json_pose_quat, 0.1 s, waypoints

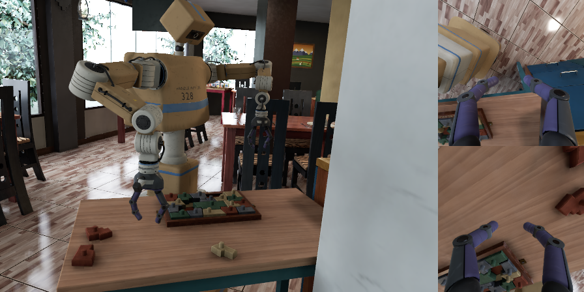R 234 -523 798, 0 1 -100, -99 -15 0, 45, tips 0 -31 146, 0 30 147. L 331 270 879, 1 1 -100, 82 57 1, 45, tips 0 31 146, 0 -30 146. Base. Camera 797 -1315 1261, -38 89 -23, 91 41 5
{"right": {"position": [0.234, -0.523, 0.798], "rotation": [0.001, -0.759, 0.651, 0.004], "gripper": 0.045, "thumb": [0.000, -0.031, 0.146], "index": [0.000, 0.030, 0.147]}, "left": {"position": [0.331, 0.270, 0.879], "rotation": [0.002, 0.462, 0.887, 0.005], "gripper": 0.045, "thumb": [0.000, 0.031, 0.146], "index": [0.000, -0.030, 0.146]}, "base": [0.000, 0.000, 0.000]}

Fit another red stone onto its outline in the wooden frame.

{"right": {"position": [0.220, -0.555, 0.798], "rotation": [-0.002, -0.712, 0.702, 0.000], "gripper": 0.044, "thumb": [0.000, -0.032, 0.146]}, "left": {"rotation": [0.002, 0.462, 0.887, 0.003], "gripper": 0.046, "index": [0.000, -0.031, 0.146]}, "base": [0.000, 0.000, -0.001]}
